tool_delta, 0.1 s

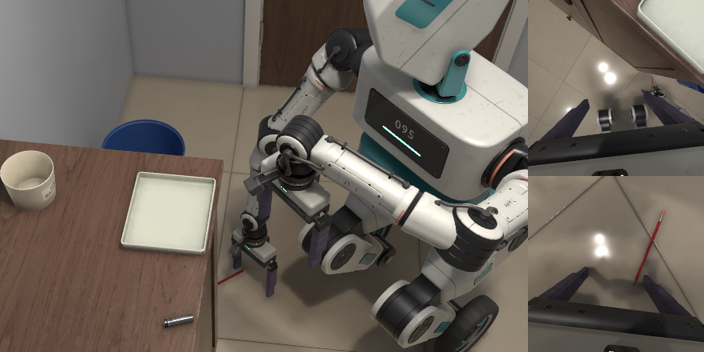R 51 1907 1228, 2 99 -11, -69 9 72, 128. L 95 1155 839, 0 100 0, -65 0 76, 128. Camera 1928, 3 76 65, 100 -4 0

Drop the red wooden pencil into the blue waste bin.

R505515498496503506460
